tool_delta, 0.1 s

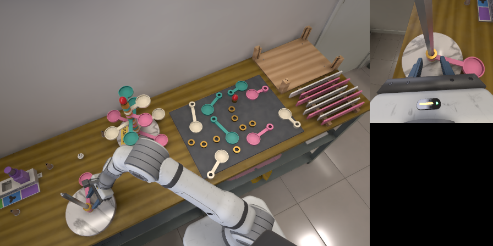R -451 1109 243, -58 70 -41, -59 -1 81, 45. Base. Camera 1193, -4 87 48, 100 5 0

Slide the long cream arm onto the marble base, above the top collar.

R491502450497500503503
